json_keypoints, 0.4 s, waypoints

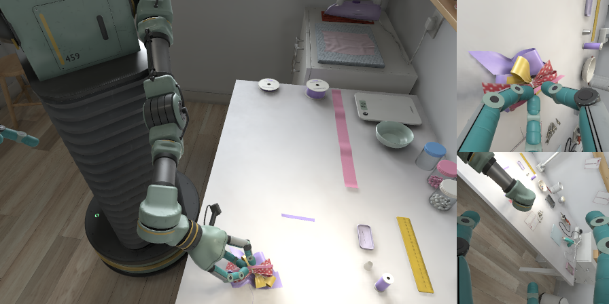R 423 -242 1115, 65 56 -52, 76 -55 35, 142, tips 0 -82 147, 71 41 147, -71 41 147. L 690 64 797, 50 52 -69, 13 75 65, 8, tips 0 21 147, 7 -3 145, -7 -3 145. Camera 903 -124 1469, -57 40 -72, 58 82 -1
{"right": {"points": [345.5, -309.2, 1177.1, 361.6, -197.0, 1087.0, 484.5, -286.5, 1143.3], "thumb": [0.0, -81.8, 146.7], "index": [70.7, 40.8, 146.7], "middle": [-70.7, 40.8, 146.7]}, "left": {"points": [629.4, 1.9, 879.7, 691.6, 74.8, 806.2, 688.0, 53.7, 787.7], "thumb": [0.0, 21.2, 147.0], "index": [7.0, -3.2, 145.5], "middle": [-7.1, -2.8, 145.2]}}

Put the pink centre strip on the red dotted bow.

{"right": {"points": [346.4, -310.1, 1176.9, 361.2, -197.1, 1087.5, 485.0, -285.8, 1142.9]}, "left": {"points": [631.0, 3.1, 880.3, 692.7, 74.9, 805.3, 688.9, 53.3, 786.9], "thumb": [0.0, 22.2, 146.5], "index": [12.9, -7.8, 145.2], "middle": [-12.9, -7.7, 145.0]}}
